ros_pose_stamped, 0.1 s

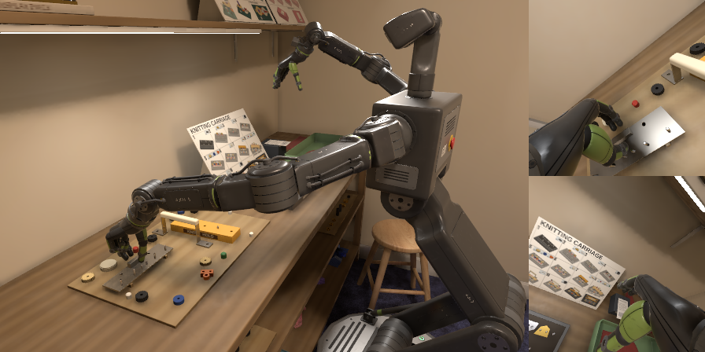R 562 -176 385, 0 0 -100, 100 0 0, 96, tips 15 -12 123, 21 106 124, 4 106 125, -13 107 122, -28 104 102. L 523 610 46, 0 0 -100, -98 -20 0, 28, tips 15 -26 124, 23 -68 125, 6 -68 125, -10 -40 66, -21 -39 59. Base. Camera -220 1031 574, 56 -74 -37, -80 -59 -1
right_pose: {position: {x: 0.5624, y: -0.1761, z: 0.3851}, orientation: {x: -0.707, y: -0.707, z: 0.001, w: 0.000}}
right_gripper: {position: 0.0960}
right_thumb: {thumb_x: 0.0150, thumb_y: -0.0120, thumb_z: 0.1231}
right_index: {index_x: 0.0211, index_y: 0.1056, index_z: 0.1242}
right_middle: {middle_x: 0.0040, middle_y: 0.1063, middle_z: 0.1253}
right_ring: {ring_x: -0.0125, ring_y: 0.1067, ring_z: 0.1216}
right_little: {little_x: -0.0281, little_y: 0.1044, little_z: 0.1022}
left_pose: {position: {x: 0.5232, y: 0.6099, z: 0.0456}, orientation: {x: 0.774, y: -0.633, z: 0.000, w: 0.003}}
left_gripper: {position: 0.0277}
left_thumb: {thumb_x: 0.0149, thumb_y: -0.0255, thumb_z: 0.1244}
left_index: {index_x: 0.0235, index_y: -0.0683, index_z: 0.1249}
left_middle: {middle_x: 0.0060, middle_y: -0.0682, middle_z: 0.1253}
left_ring: {ring_x: -0.0096, ring_y: -0.0405, ring_z: 0.0660}
left_little: {little_x: -0.0214, little_y: -0.0393, little_z: 0.0593}
base: {forward: 0.0000, left: 0.0000, turn_left: 0.000}

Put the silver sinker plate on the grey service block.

right_pose: {position: {x: 0.5625, y: -0.1760, z: 0.3851}, orientation: {x: -0.707, y: -0.707, z: 0.000, w: 0.001}}
right_thumb: {thumb_x: 0.0149, thumb_y: -0.0120, thumb_z: 0.1231}
left_pose: {position: {x: 0.5230, y: 0.6097, z: 0.0381}, orientation: {x: 0.774, y: -0.633, z: 0.000, w: 0.002}}
left_gripper: {position: 0.0280}
left_thumb: {thumb_x: 0.0152, thumb_y: -0.0252, thumb_z: 0.1244}
left_index: {index_x: 0.0235, index_y: -0.0684, index_z: 0.1250}
left_middle: {middle_x: 0.0060, middle_y: -0.0684, middle_z: 0.1254}
left_ring: {ring_x: -0.0097, ring_y: -0.0397, ring_z: 0.0657}
left_little: {little_x: -0.0212, little_y: -0.0393, little_z: 0.0595}
base: {forward: 0.0001, left: -0.0002, turn_left: 0.000}
